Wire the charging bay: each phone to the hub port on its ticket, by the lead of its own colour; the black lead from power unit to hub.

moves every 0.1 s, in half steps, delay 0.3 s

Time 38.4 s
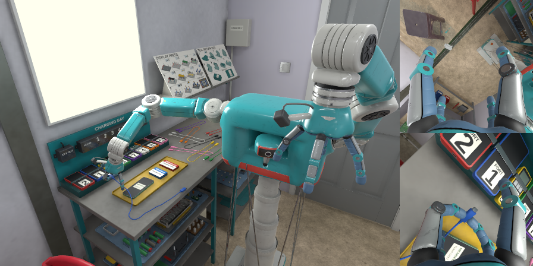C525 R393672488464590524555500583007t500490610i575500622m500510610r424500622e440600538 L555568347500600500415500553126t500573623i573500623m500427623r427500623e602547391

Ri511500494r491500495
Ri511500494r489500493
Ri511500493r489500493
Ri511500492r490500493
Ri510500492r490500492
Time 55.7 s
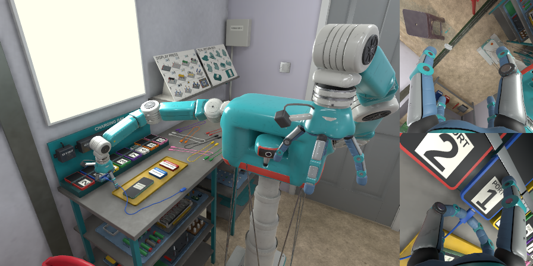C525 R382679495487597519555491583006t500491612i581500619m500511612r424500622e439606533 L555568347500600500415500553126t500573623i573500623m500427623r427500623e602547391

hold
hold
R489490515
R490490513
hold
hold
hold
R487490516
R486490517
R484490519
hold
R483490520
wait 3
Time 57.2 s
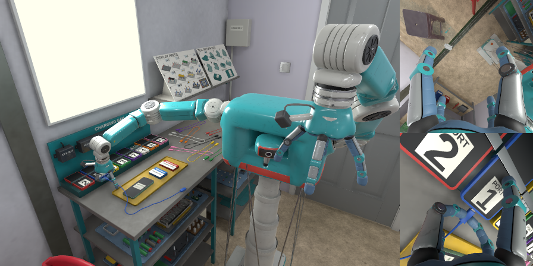C525 R382679495487597519555491583006t500491612i581500620m500511612r424500622e439607533 L555568347500600500415500553126t500573623i573500623m500427623r427500623e602547391

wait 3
R486490517
R489490515
hold
hold
R487490516
R486490517
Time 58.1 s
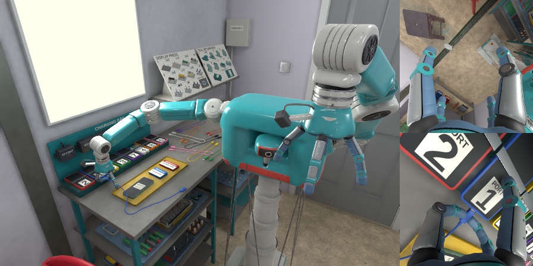C525 R382679495487597519555491583006t500491612i580500620m500511612r424500622e439606533 L555568347500600500415500553126t500573623i573500623m500427623r427500623e602547391

R483490520
R480490520
R479490521
R483490520
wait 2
R487492516t500525472m500467454
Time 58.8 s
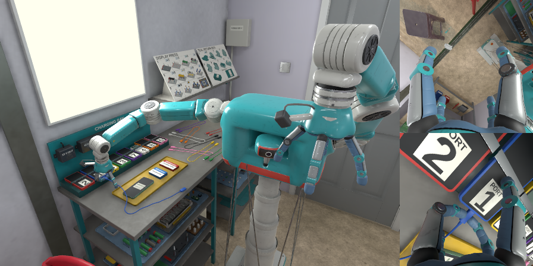C525 R381679496487597519555491583006t500491612i579500620m500511613r424500622e439607533 L555568347500600500415500553126t500573623i573500623m500427623r427500623e602547391

R490494513t500519481i502500499m500472468r495500497
R495496510500500500500t500503494i509500495m500490488r488500493
R500496506t500491499i511500493m500507498r485500491
R500494503t500489500i514500490m500510499r486500491
R503490500499500498500t500489501i510500492m500511501r490500492
R509482495495500497500t500495500m500507501r494500495
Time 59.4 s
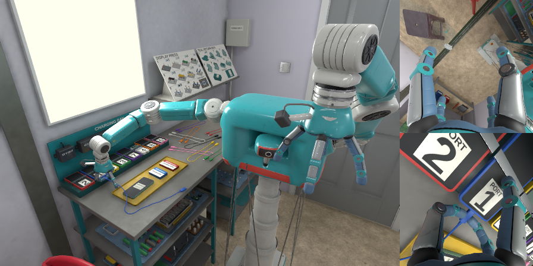C525 R381679496486597519555491583006t500491612i582500619m500511612r420500620e439607533 L555568347500600500415500553126t500573623i573500623m500427623r427500623e602547391

R516472491489502494500t500499500m500502501
R531464484482510489500t500501500i502500498r497500497
R551462477477518485500i503500497m500499500r497500497
R576466472478536487500r497500497
R596474473484552493500
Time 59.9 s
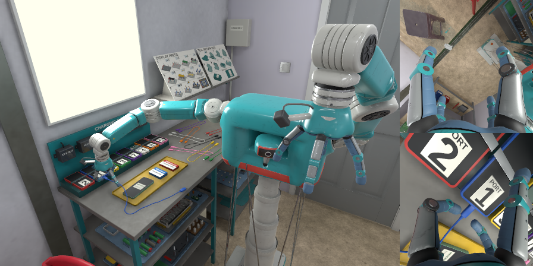C525 R383676495489598516556493583028t500479611i594500610m500521611r406500611e439604535 L555568347500600500415500553126t500573623i573500623m500427623r427500623e602547391

R610480474492564497500
R617482473496572498500
R618482475499576498500
R619480476499576498500
R621480475502576499500
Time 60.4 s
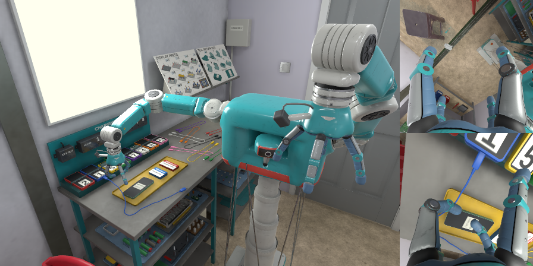C525 R405668487499600501583500556026t500480611i594500610m500520611r406500611e442595546 L555568347500600500415500553126t500573623i573500623m500427623r427500623e602547391

R621480475502578499500
R620480474499578498500
R618482475500576500500
R612488477502572499500e484522466
R601496479499566498500
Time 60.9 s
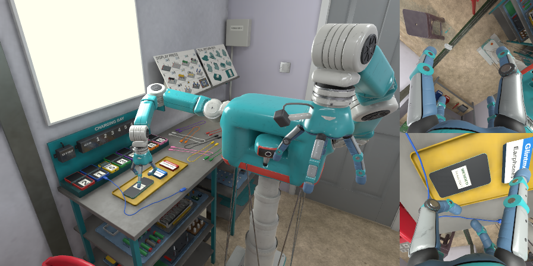C525 R438664480500600500599500488026t500480611i594500610m500520611r406500611e444589549 L555568347500600500415500553126t500573623i573500623m500427623r427500623e602547391

R578502483500552500500
R552506490500534500500
R527504495499518498500
hold
hold
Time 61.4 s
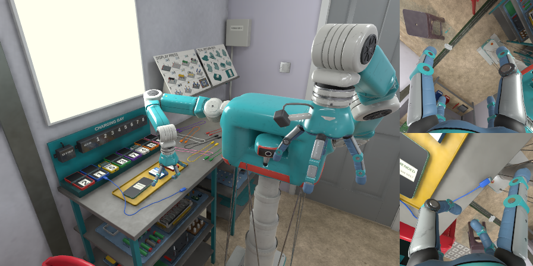C525 R466662474500600500574500433026t500480611i594500610m500520611r406500611e441596540 L555568347500600500415500553126t500573623i573500623m500427623r427500623e602547391

hold
B499500500
B491500500
B478500500
B470500500
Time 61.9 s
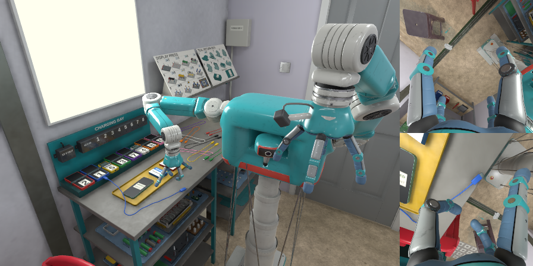C525 R470663473500600499568500427026t500480611i594500610m500520611r406500611e440598538 L555568347500600500415500553126t500573623i573500623m500427623r427500623e602547391

B472500501
B483500501
hold
hold
hold
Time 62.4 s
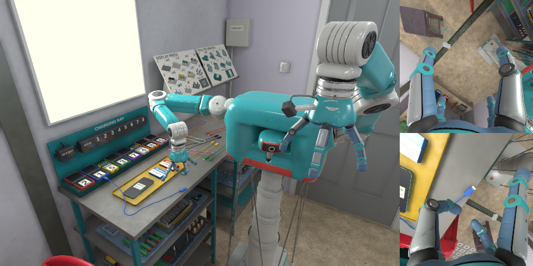C525 R476662484500600499568499427026t500480611i594500610m500520611r406500611e446598548 L562567358500600500415500553126t500573623i573500623m500427623r427500623e608547401

hold
hold
hold
R499512498 B500500500
R501526502
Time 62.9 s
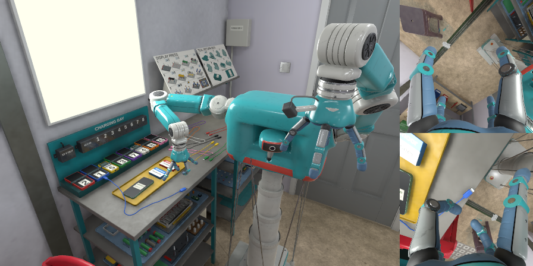C525 R476663484500600499568499427026t500480611i594500610m500520611r406500611e447598549 L562568358500600500415500553126t500573623i573500623m500427623r427500623e609547402

R503536503
R500542500
R500540497
R499530498501500502500
R501514502
